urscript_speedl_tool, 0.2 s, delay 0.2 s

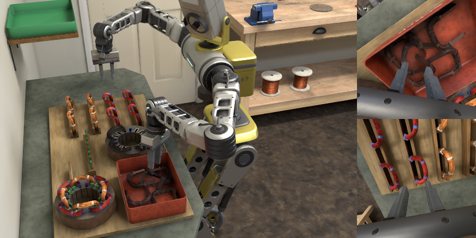R -317 855 1666, 0 100 0, -96 0 -27, 32. L -94 928 1159, -8 99 -15, -49 -17 -86, 32. Base. Camera 1028, -1 54 84, 100 1 0

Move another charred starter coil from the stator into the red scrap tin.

speedl(in_tool([0.000, 0.000, 0.000, 0.00, 0.00, 0.00]), a=5) # right
rq_move(180) # right
speedl(in_tool([-0.150, -0.003, -0.068, 0.28, -0.01, 0.00]), a=5) # left
rq_move(182) # left
set_base([0.000, 0.000, 0.00])
